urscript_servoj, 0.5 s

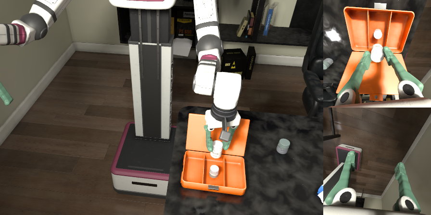R joints 46 30 68 28 -114 3, 532 -383 200, 0 0 -100, 0 -100 0, 100. L joints 41 16 61 16 -102 -158, 534 307 104, 0 0 -100, 29 -96 0, 30. Torso joints 791. Camera 1148 225 724, -77 -11 -63, -14 99 0
servoj([0.8001, 0.5207, 1.1835, 0.4957, -1.9978, 0.0441]) # right
rq_move(0) # right
servoj([0.7239, 0.2713, 1.0626, 0.2865, -1.7730, -2.7663]) # left
rq_move(178) # left
set_torso([0.791])

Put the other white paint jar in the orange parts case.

servoj([0.7982, 0.5218, 1.1875, 0.4974, -1.9993, 0.0455]) # right
servoj([0.7412, 0.2412, 0.8448, 0.2543, -1.5841, -2.8025]) # left
rq_move(252) # left
